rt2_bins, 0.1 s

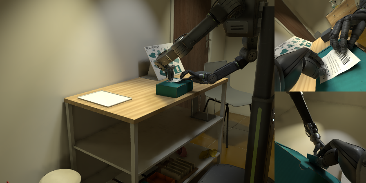R 430 -14 899, 75 46 -48, 47 14 87, 0, tips 12 33 105, 17 44 105, 3 45 105, -10 50 101, -23 42 92. L 513 -11 888, -3 -24 -97, -17 96 -23, 11, tips 13 -28 104, 18 -51 105, 4 -52 105, -10 -52 102, -23 -54 92. Base. Camera -420 1663 1339, 57 -78 -27, -81 -59 -1

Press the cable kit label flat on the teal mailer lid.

0 128 128 128 128 128 128 246 128 127 128 128 130 128 128 129 128 128 129 128 128 130 128 128 128 128 128 128 128 215 128 128 128 128 128 128 128 128 128 128 128 128 128 128 128 128 128 128
